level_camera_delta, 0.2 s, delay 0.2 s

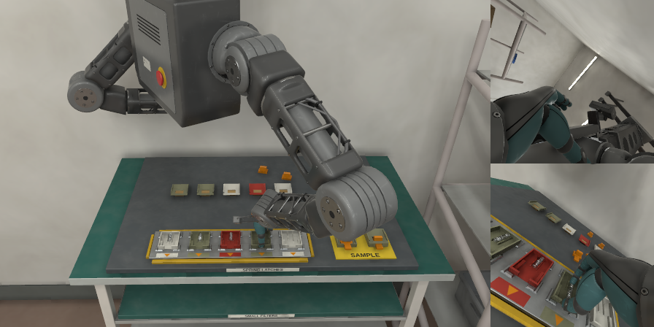R 45 824 893, 0 100 2, -1 -2 100, 18, tips 15 23 124, 15 68 125, 7 43 72, -10 40 64. L -83 355 1175, -24 -90 -37, -97 22 10, 96, tips 15 12 123, 21 -106 124, 4 -106 125, -13 -107 122. Base. Camera 873, 0 54 84, 100 0 0

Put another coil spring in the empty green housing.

R500500500500500500504t500497500i500503500m500500500r500500500 Lt500500500m500500500 B500500500
